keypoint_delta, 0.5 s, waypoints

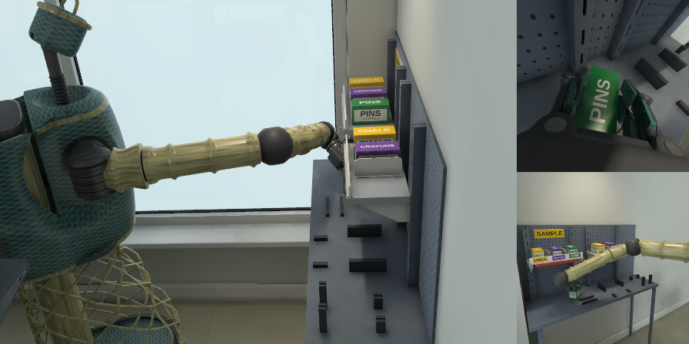R 272 1052 1804, 52 54 -66, -78 -1 -62, 55. Base. Camera 1898, -4 48 88, 100 9 0

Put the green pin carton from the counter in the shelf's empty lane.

R337403377523499555560499531 B500500500
